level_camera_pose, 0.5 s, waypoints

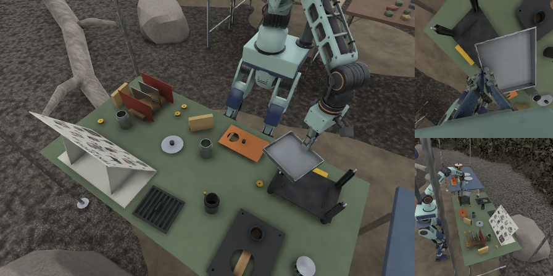R 339 630 448, 1 100 1, -84 2 -54, 2. Base. Camera 866, 0 80 60, 100 0 0
R585657362501600501416502446002 B500500500

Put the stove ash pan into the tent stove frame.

R604659362501600501446501416000
